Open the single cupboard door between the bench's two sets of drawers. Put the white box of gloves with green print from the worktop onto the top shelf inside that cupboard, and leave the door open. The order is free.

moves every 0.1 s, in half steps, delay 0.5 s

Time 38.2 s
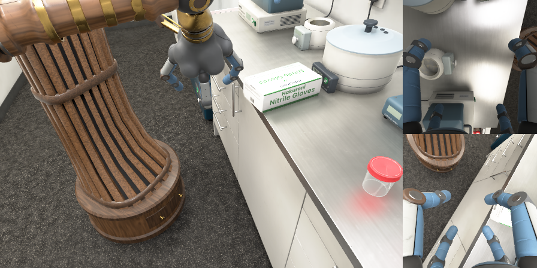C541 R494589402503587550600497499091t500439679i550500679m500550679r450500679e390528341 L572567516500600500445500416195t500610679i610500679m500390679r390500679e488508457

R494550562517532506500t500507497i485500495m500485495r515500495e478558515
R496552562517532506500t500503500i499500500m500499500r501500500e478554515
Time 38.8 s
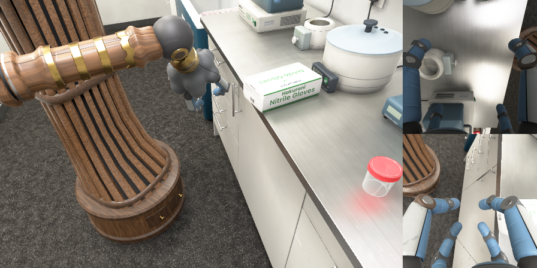C541 R492606422518576562592509463059t500458678i536500678m500536678r464500678e381547344 L572567516500600500445500416195t500610679i610500679m500390679r390500679e488508457

R512554566515534506500t500500501e496556532
R512554566515532506500e498554534
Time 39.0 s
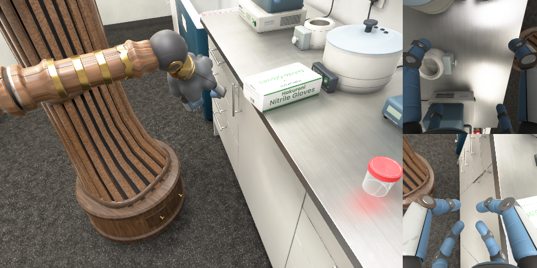C541 R492612429523573565587515452055t500461678i535500678m500535678r465500678e378553346 L572567516500600500445500416195t500610679i610500679m500390679r390500679e488508457

R511552568517532506500
R511552568517534508500
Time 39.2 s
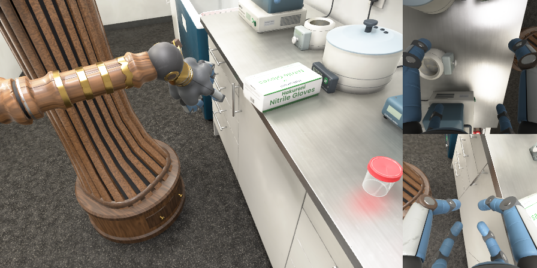C541 R493616434528570566582519445056t500461678i537500679m500537679r463500679e377556347 L572567516500600500445500416195t500610679i610500679m500390679r390500679e488508457

R513552568515534508500
R514554566515534506500
